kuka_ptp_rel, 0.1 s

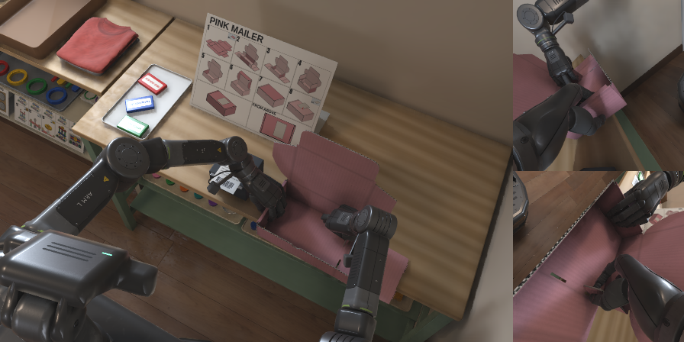R joints 43 20 -24 64 51 -77 -78, 580 -221 766, 23 -23 -95, 13 97 -21, 28, tips 13 26 125, 20 39 114, 2 100 126, -9 35 99, -27 74 109. L joints 80 7 -122 42 -16 50 82, 540 -7 766, -2 -15 -99, 11 98 -15, 3, tips 17 -42 122, 24 -60 126, 5 -60 124, -12 -60 121, -26 -61 109. Torso joints 295. Base. Camera -8 -250 1924, 48 24 -84, 47 -88 1

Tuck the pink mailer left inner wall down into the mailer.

R: PTP_REL {A1 -0.06, A2 0.03, A3 -0.01, A4 0.16, A5 -0.02, A6 -0.02, A7 0.09}
R: GRIP(11.9)
L: PTP_REL {A1 0.05, A2 0.11, A3 0.00, A4 0.24, A5 -0.02, A6 -0.12, A7 0.01}
L: GRIP(0.0)
L: SET_thumb({thumb_x -0.5, thumb_y 5.0, thumb_z 3.4})
L: SET_index({index_x -0.2, index_y -2.9, index_z 0.9})
L: SET_middle({middle_x 0.1, middle_y -2.0, middle_z 0.8})
L: SET_little({little_x 1.1, little_y 0.3, little_z 0.1})
